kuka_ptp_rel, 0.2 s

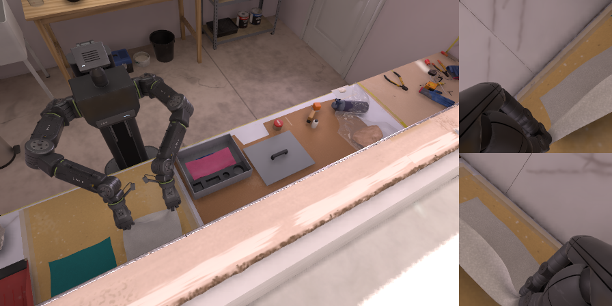R joints 109 23 -117 75 81 -54 62, 675 -114 108, 0 3 -100, 100 -6 0, 0, tips 13 32 105, 18 40 105, 3 39 105, -10 38 102, -23 39 92. L joints 109 15 -116 66 88 -50 50, 687 55 123, 0 -3 -100, -99 11 -1, 0, tips 13 -37 104, 18 -40 105, 6 -44 107, -11 -38 103, -23 -39 92. Torso joints 647. Base. Camera 1183 -21 1248, -46 33 -83, 49 87 7

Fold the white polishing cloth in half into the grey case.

R: PTP_REL {A1 1.14, A2 0.14, A3 1.73, A4 -1.36, A5 2.35, A6 -1.59, A7 -3.96}
L: PTP_REL {A1 1.25, A2 0.05, A3 1.60, A4 -1.41, A5 2.10, A6 -2.57, A7 -2.69}
